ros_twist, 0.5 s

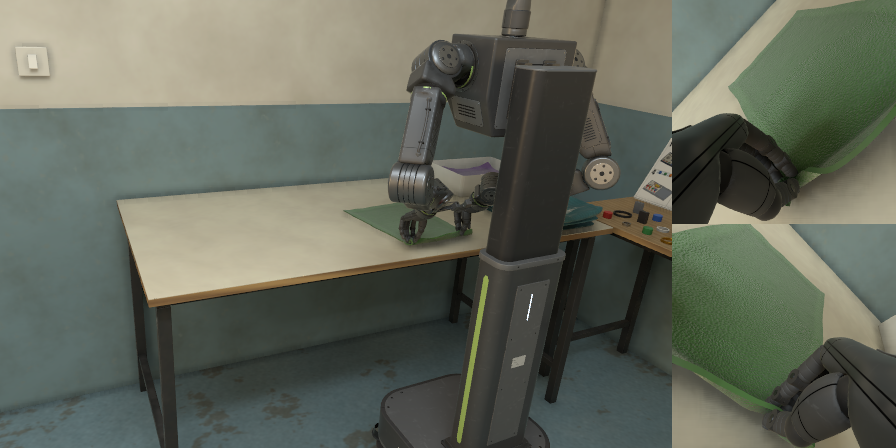R 225 -71 24, 0 0 -100, 100 0 0, 0, tips 14 28 104, 19 40 105, 4 39 106, -10 38 103, -23 40 92. L 213 112 24, 0 0 -100, -100 0 0, 0, tips 13 -37 102, 17 -49 105, 3 -48 104, -10 -44 102, -23 -45 92. Base. Camera -1074 1058 658, 83 -43 -36, -44 -89 6

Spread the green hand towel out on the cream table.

right_twist: {linear: {x: -0.021, y: 0.020, z: -0.002}, angular: {x: 0.00, y: 0.00, z: -0.04}}
right_gripper: {position: 0.000}
right_thumb: {thumb_x: 0.000, thumb_y: 0.000, thumb_z: 0.000}
right_index: {index_x: 0.000, index_y: 0.000, index_z: 0.000}
right_middle: {middle_x: 0.000, middle_y: 0.000, middle_z: 0.000}
right_ring: {ring_x: 0.000, ring_y: 0.000, ring_z: 0.000}
right_little: {little_x: 0.000, little_y: 0.000, little_z: 0.000}
left_twist: {linear: {x: -0.004, y: 0.021, z: -0.004}, angular: {x: 0.00, y: 0.00, z: -0.06}}
left_gripper: {position: 0.000}
left_thumb: {thumb_x: 0.000, thumb_y: 0.000, thumb_z: 0.000}
left_index: {index_x: 0.000, index_y: 0.000, index_z: 0.000}
left_middle: {middle_x: 0.000, middle_y: 0.000, middle_z: 0.000}
left_ring: {ring_x: 0.000, ring_y: 0.000, ring_z: 0.000}
left_little: {little_x: 0.000, little_y: 0.000, little_z: 0.000}
cmd_vel: {linear: {x: 0.000, y: 0.000}, angular: {z: 0.000}}
